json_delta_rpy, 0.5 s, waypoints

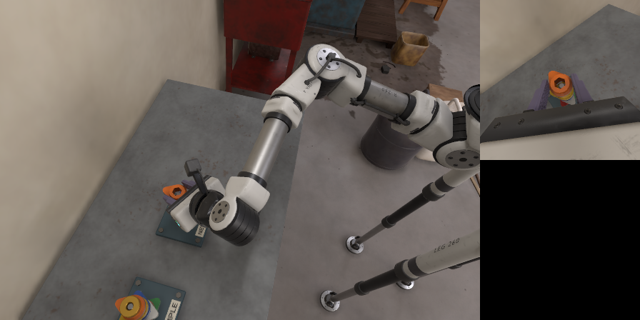R 707 441 179, 77 -10 -63, -14 -99 0, 43. Base. Camera 448 601 753, 29 -46 -84, -82 -58 4

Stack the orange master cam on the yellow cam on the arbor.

{"arm": {"position": {"x": -0.1, "y": -0.8, "z": -25.0}, "rotation": {"roll": 0.0, "pitch": -0.1, "yaw": 0.0}, "grip": 0.58}, "base": {"forward": -0.1, "left": 0.1, "turn_left": 0.0}}
